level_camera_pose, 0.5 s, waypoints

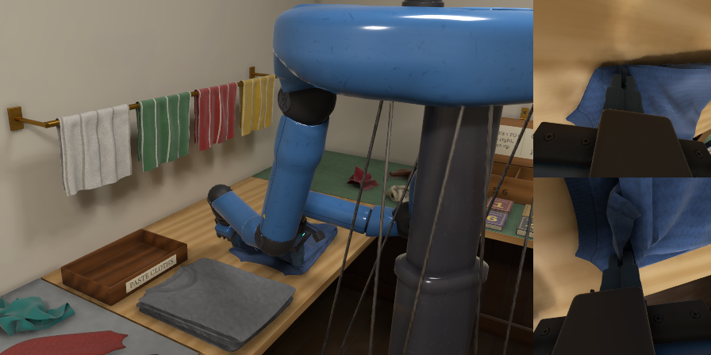R 110 737 1343, 12 97 19, 52 -22 82, 4. L -81 737 1464, 19 87 45, 47 -48 74, 3. Base. Camera 769, 1 33 94, 100 -2 0
R527684586512597519552478582004 L480684616519587545547452574003 B500500500

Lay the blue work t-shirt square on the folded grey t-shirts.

R528684583510599514553483583006 L478684614512595529551469580000
